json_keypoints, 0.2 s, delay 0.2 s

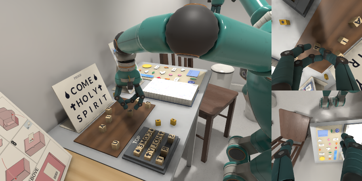R 328 -216 1043, 0 0 -100, 0 100 0, 126, tips 0 -75 146, 12 74 147, -12 74 147. L 521 319 834, 0 0 -100, 83 56 0, 5, tips 0 16 147, 12 -22 146, -12 10 130. Base. Camera 195 842 1223, 43 -77 -47, -88 -47 -4
{"right": {"points": [327.9, -216.0, 1163.2, 328.0, -289.4, 1043.4, 328.0, -143.3, 1043.0], "thumb": [0.0, -74.9, 145.6], "index": [11.5, 73.6, 146.7], "middle": [-11.5, 73.6, 146.7]}, "left": {"points": [521.3, 319.3, 954.0, 531.4, 326.2, 834.0, 510.9, 312.4, 834.0], "thumb": [0.0, 15.6, 146.7], "index": [11.5, -22.5, 146.3], "middle": [-11.5, 9.9, 130.4]}, "base": [0.0, 0.0, 0.000]}

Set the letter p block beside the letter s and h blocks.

{"right": {"points": [327.6, -215.6, 1163.1, 327.8, -288.9, 1043.3, 327.8, -142.8, 1043.0]}, "left": {"points": [525.3, 314.8, 954.1, 535.5, 320.7, 834.1, 516.6, 308.0, 834.1], "thumb": [0.0, 13.6, 146.2], "index": [11.5, -22.0, 147.0], "middle": [-11.5, 10.9, 129.8]}, "base": [-0.1, 0.0, 0.000]}
